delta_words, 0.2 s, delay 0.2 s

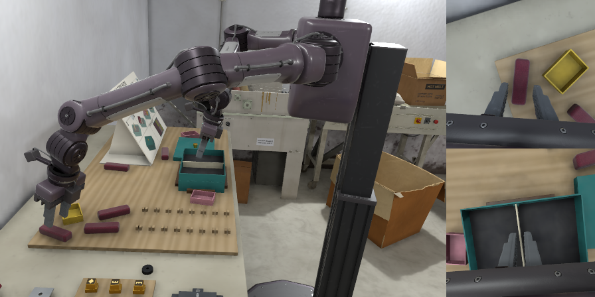R -50 486 1116, -28 96 0, 2 1 100, 10. L -382 520 748, -27 96 11, 37 0 93, 38. Base. Camera 592, 2 38 92, 100 -6 0

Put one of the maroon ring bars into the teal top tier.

R left 37 up 61 away 45 tipnear 1 cw 25 tipright 5 open 28 L right 0 B500500500
